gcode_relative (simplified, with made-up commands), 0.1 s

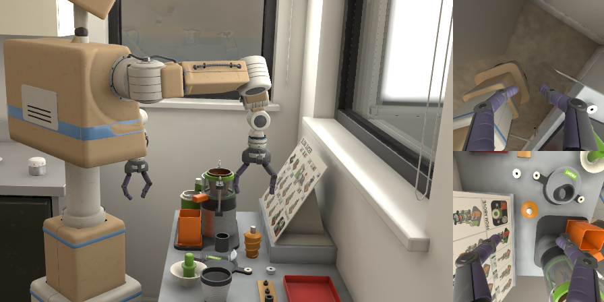R 458 -290 979, 0 0 -100, -70 72 0, 96, tips 0 -56 146, 0 56 147. L 385 239 833, 0 0 -100, 95 -30 0, 35, tips 0 26 146, 0 -26 146. Base. Camera -775 -1276 1525, 72 65 -26, 68 -73 4

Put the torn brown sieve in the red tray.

T1 G91 G1 X6.1 Y12.2 Z11.0 A0.0 B0.0 C0.0 S96.7
T2 G91 G1 X0.0 Y0.0 Z0.0 A0.0 B0.0 C0.0 S35.3
